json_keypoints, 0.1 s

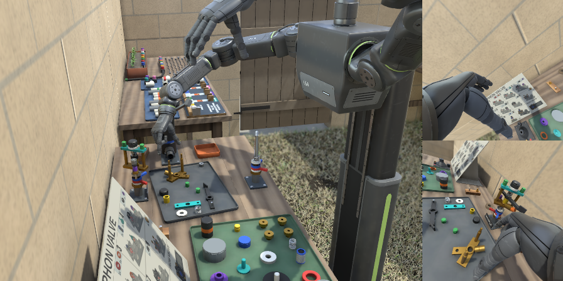R 554 -218 961, -18 24 -96, 81 59 0, 60, tips 13 -10 103, 12 89 104, 6 36 62, -8 33 56, -18 33 50. L 542 340 1383, 0 0 -100, -100 0 0, 81, tips 13 10 103, 18 -89 104, 3 -90 105, -11 -90 102, -24 -88 86. Base. Camera 745 993 1522, -25 -88 -40, -96 28 -3
{"right": {"points": [575.1, -246.7, 1076.1, 521.5, -242.1, 961.6, 586.3, -194.6, 961.4], "thumb": [12.5, -10.2, 103.0], "index": [12.5, 89.1, 103.5], "middle": [5.6, 36.3, 62.3], "ring": [-8.4, 33.5, 55.7], "little": [-18.3, 33.0, 49.5]}, "left": {"points": [542.8, 339.5, 1502.9, 492.1, 339.5, 1383.0, 592.7, 339.5, 1382.7], "thumb": [12.6, 10.3, 103.3], "index": [17.7, -89.0, 104.3], "middle": [3.3, -89.5, 105.3], "ring": [-10.5, -90.1, 102.1], "little": [-23.6, -87.9, 85.7]}, "base": [0.0, 0.0, 0.000]}

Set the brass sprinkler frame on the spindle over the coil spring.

{"right": {"points": [566.4, -230.9, 1057.4, 513.6, -225.5, 942.5, 578.7, -177.8, 943.2], "thumb": [12.3, -10.6, 103.2], "index": [12.3, 88.8, 103.7], "middle": [5.6, 36.4, 61.8], "ring": [-8.4, 33.4, 55.6], "little": [-17.9, 33.1, 48.8]}, "left": {"points": [542.8, 339.5, 1502.9, 492.1, 339.5, 1383.0, 592.7, 339.4, 1382.7]}, "base": [0.2, -0.1, 0.000]}
